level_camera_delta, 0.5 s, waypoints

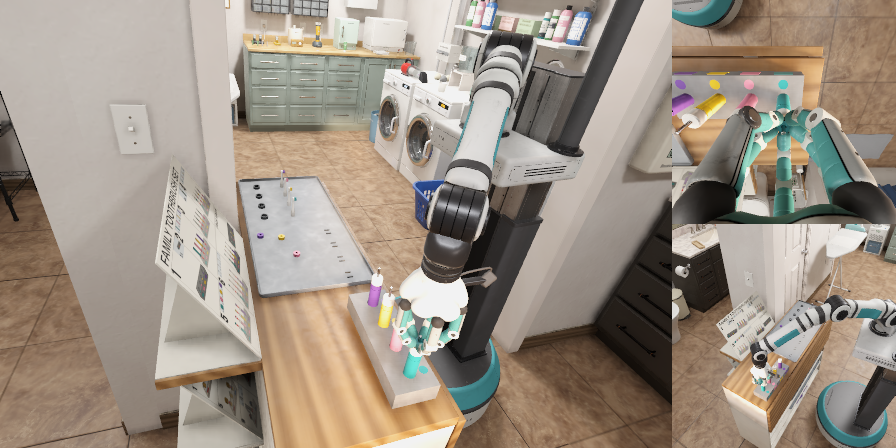R 190 497 445, 1 100 0, -60 1 -80, 14, tips 0 -15 146, 14 -4 147, 9 12 147, -9 12 147, -15 -5 147. Base. Camera 632, 5 53 85, 100 -9 0

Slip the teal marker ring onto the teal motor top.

R500503501500500500503t500499500i501500500m502502500r499501500l499500500 B500500500
